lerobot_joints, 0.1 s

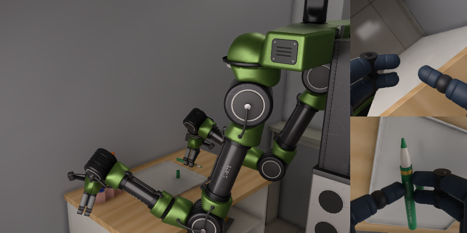R joints -17 14 104 -38 -104 -103, 566 -129 68, 13 11 -99, -34 94 6, 7, tips 0 -12 129, 12 12 130, -12 12 130. L joints 30 9 111 39 -87 109, 561 415 93, 32 17 -93, 70 -70 11, 19, tips 0 19 130, 12 -18 131, -12 -17 131. Torso joints 597. Base. Camera -430 1055 781, 64 -70 -31, -73 -68 1
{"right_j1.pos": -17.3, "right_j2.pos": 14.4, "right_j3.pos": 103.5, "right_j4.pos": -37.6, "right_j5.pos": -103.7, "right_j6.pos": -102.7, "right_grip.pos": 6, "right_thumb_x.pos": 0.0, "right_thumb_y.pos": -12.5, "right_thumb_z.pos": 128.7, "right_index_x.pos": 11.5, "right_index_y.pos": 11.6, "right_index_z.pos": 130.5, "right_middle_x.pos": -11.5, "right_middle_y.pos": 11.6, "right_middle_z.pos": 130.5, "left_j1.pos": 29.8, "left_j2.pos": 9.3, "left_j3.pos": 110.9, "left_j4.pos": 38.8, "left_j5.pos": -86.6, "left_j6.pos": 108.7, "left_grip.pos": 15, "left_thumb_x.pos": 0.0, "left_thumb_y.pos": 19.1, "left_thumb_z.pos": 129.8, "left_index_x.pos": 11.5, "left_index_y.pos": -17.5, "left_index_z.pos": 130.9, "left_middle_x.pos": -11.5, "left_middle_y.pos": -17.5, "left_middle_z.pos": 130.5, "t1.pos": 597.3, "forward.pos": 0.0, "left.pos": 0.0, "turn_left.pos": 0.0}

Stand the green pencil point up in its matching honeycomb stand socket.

{"right_j1.pos": -14.8, "right_j2.pos": 10.4, "right_j3.pos": 109.2, "right_j4.pos": -22.7, "right_j5.pos": -94.6, "right_j6.pos": -88.6, "right_grip.pos": 0, "right_thumb_x.pos": 0.0, "right_thumb_y.pos": -9.9, "right_thumb_z.pos": 127.6, "right_index_x.pos": 11.5, "right_index_y.pos": 9.3, "right_index_z.pos": 129.5, "right_middle_x.pos": -11.5, "right_middle_y.pos": 9.2, "right_middle_z.pos": 129.5, "left_j1.pos": 29.8, "left_j2.pos": 9.3, "left_j3.pos": 110.9, "left_j4.pos": 38.8, "left_j5.pos": -86.6, "left_j6.pos": 108.6, "left_grip.pos": 15, "left_thumb_x.pos": 0.0, "left_thumb_y.pos": 19.3, "left_thumb_z.pos": 130.5, "left_index_x.pos": 11.5, "left_index_y.pos": -17.3, "left_index_z.pos": 130.7, "left_middle_x.pos": -11.5, "left_middle_y.pos": -17.8, "left_middle_z.pos": 130.4, "t1.pos": 597.3, "forward.pos": 0.0, "left.pos": 0.2, "turn_left.pos": 0.0}
